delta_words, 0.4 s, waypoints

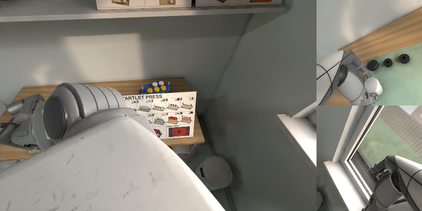R 545 109 -15, 0 100 0, 84 0 54, 104, tips 9 -10 133, 25 112 135, 7 113 135, -11 113 131. L -736 735 486, 0 100 0, 50 0 -86, 22, tips 14 -23 134, 17 -75 135, 7 -47 78, -11 -43 70. Base. Head 58 53. Camera 788, 0 80 60, 100 0 0

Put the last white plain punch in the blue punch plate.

R right 0r500500500 L right 40 up 25 away 15 cw 9 close 16t501485497i501513497m500500494r500500495 B500500500
